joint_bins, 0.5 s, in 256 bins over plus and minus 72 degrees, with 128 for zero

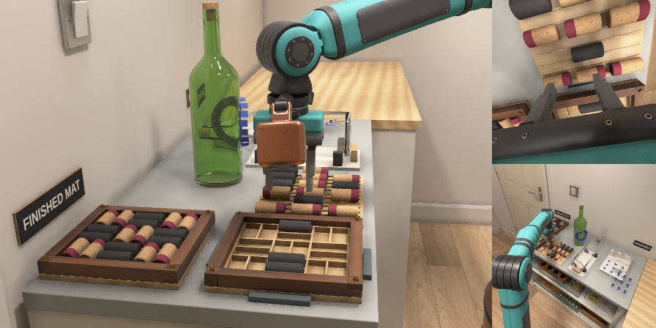R joints -43 20 84 0 76 -59, 635 541 68, 0 1 -100, -98 -21 0, 57. Camera 338 1398 405, 38 -87 -32, -92 -39 -3

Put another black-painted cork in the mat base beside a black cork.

143 124 135 128 125 114 132
